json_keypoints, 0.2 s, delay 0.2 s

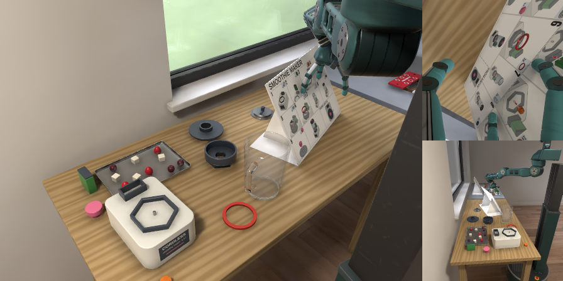R 526 -342 186, 2 1 -100, 87 48 2, 145, tips 0 -81 152, 70 40 152, -70 40 152. Base. Camera -296 469 742, 74 -33 -59, -42 -91 -2
{"arm": {"points": [523.8, -342.8, 306.0, 454.1, -381.6, 184.2, 598.5, -301.6, 188.0], "thumb": [0.0, -80.8, 152.3], "index": [70.1, 40.5, 152.1], "middle": [-69.9, 40.4, 152.0]}, "base": [0.0, 0.0, 0.000]}

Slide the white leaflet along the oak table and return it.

{"arm": {"points": [524.1, -342.7, 305.6, 454.2, -381.7, 183.8, 599.0, -301.9, 187.4], "index": [70.0, 40.6, 152.7], "middle": [-70.1, 40.7, 152.1]}, "base": [16.7, 0.0, 0.004]}
